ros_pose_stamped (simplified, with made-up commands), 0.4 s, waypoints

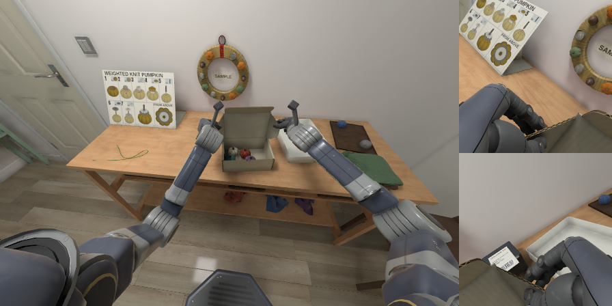R 703 -131 995, 59 58 -56, 71 -71 1, 0, tips 15 40 123, 25 54 126, 6 53 124, -10 43 56, -22 42 51. L 664 131 994, 74 -38 -56, -46 -89 0, 0, tips 14 -39 123, 24 -52 126, 5 -51 125, -10 -43 56, -22 -41 51. Base. Camera 113 9 1400, 69 9 -72, 12 -99 0
right_pose: {position: {x: 0.7034, y: -0.1306, z: 0.9946}, orientation: {x: -0.815, y: -0.339, z: -0.435, w: 0.177}}
right_gripper: {position: 0.0000}
right_thumb: {thumb_x: 0.0155, thumb_y: 0.0399, thumb_z: 0.1234}
right_index: {index_x: 0.0254, index_y: 0.0538, index_z: 0.1263}
right_middle: {middle_x: 0.0058, middle_y: 0.0526, middle_z: 0.1239}
right_ring: {ring_x: -0.0100, ring_y: 0.0433, ring_z: 0.0555}
right_little: {little_x: -0.0220, little_y: 0.0418, little_z: 0.0507}
left_pose: {position: {x: 0.6645, y: 0.1309, z: 0.9945}, orientation: {x: 0.858, y: -0.211, z: 0.456, w: 0.111}}
left_gripper: {position: 0.0000}
left_thumb: {thumb_x: 0.0142, thumb_y: -0.0385, thumb_z: 0.1232}
left_index: {index_x: 0.0235, index_y: -0.0519, index_z: 0.1261}
left_middle: {middle_x: 0.0046, middle_y: -0.0513, middle_z: 0.1246}
left_ring: {ring_x: -0.0100, ring_y: -0.0431, ring_z: 0.0556}
left_little: {little_x: -0.0216, little_y: -0.0414, little_z: 0.0507}
base: {forward: 0.0000, left: 0.0000, turn_left: 0.000}

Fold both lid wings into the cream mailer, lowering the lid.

right_pose: {position: {x: 0.6788, y: -0.1016, z: 0.9795}, orientation: {x: -0.825, y: -0.265, z: -0.475, w: 0.154}}
right_thumb: {thumb_x: 0.0182, thumb_y: 0.0544, thumb_z: 0.1179}
right_index: {index_x: 0.0207, index_y: 0.0400, index_z: 0.1208}
right_middle: {middle_x: 0.0057, middle_y: 0.0472, middle_z: 0.1212}
right_ring: {ring_x: -0.0101, ring_y: 0.0436, ring_z: 0.0554}
right_little: {little_x: -0.0213, little_y: 0.0409, little_z: 0.0512}
left_pose: {position: {x: 0.6482, y: 0.0942, z: 0.9792}, orientation: {x: 0.856, y: -0.139, z: 0.492, w: 0.080}}
left_thumb: {thumb_x: 0.0173, thumb_y: -0.0535, thumb_z: 0.1172}
left_index: {index_x: 0.0204, index_y: -0.0396, index_z: 0.1210}
left_middle: {middle_x: 0.0060, middle_y: -0.0457, middle_z: 0.1218}
left_ring: {ring_x: -0.0103, ring_y: -0.0425, ring_z: 0.0557}
left_little: {little_x: -0.0210, little_y: -0.0409, little_z: 0.0516}
base: {forward: -0.0001, left: 0.0004, turn_left: 0.000}
